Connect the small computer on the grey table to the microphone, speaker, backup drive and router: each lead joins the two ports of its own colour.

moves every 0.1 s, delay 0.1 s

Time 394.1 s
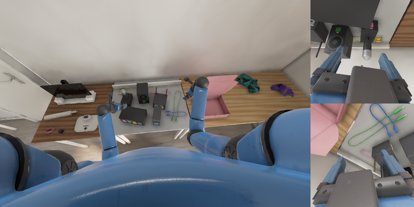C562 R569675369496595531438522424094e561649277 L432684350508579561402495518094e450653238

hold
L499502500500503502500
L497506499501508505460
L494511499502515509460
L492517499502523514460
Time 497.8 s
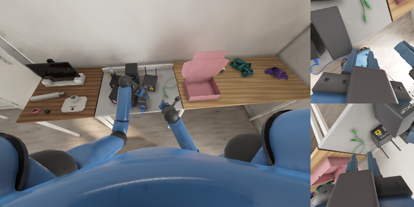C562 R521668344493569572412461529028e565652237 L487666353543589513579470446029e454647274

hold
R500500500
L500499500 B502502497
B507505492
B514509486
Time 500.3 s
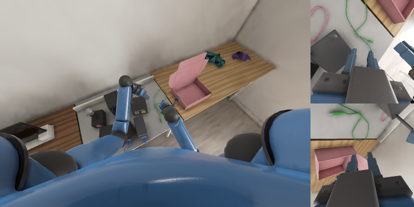C562 R521668344493569572412461529028e565652236 L487666353543589512579469447029e454647273

hold
hold
hold
hold
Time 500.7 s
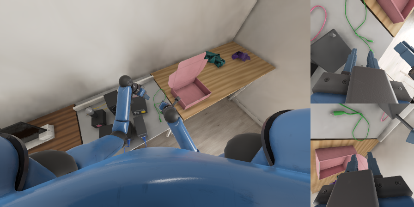C561 R521668344493569572412461529028e564652237 L487666354543589513579470447029e453647274

hold
hold
L501500499500501500500
R502499500500501501500 L503504499501505501500
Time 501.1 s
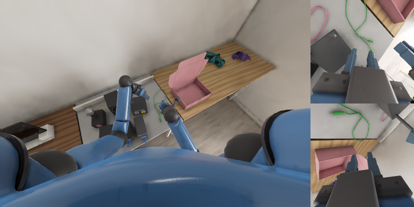C562 R521668344493569572412461529028e565652237 L487666353543589512579469446029e454647274

R504499500500501502500 L507508498503511503500
R507498500499502504500 L513515496505519504500
R510497501499503505500 L518521495506526505500
R511497501499503506500 L520524494507530505500
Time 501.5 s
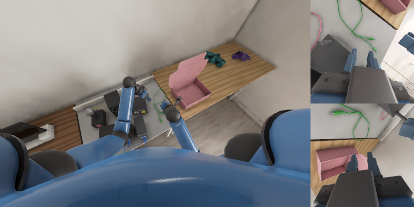C562 R523667344492569572415458531028e565652236 L492671352541591508566476429029e455647274

R511497500499503506500 L520524494507532505500
R511497500499504505500 L520525494506533504500
R510498501499504505500 L520525494506533503500
R509498501499503505500 L520525494506532502500
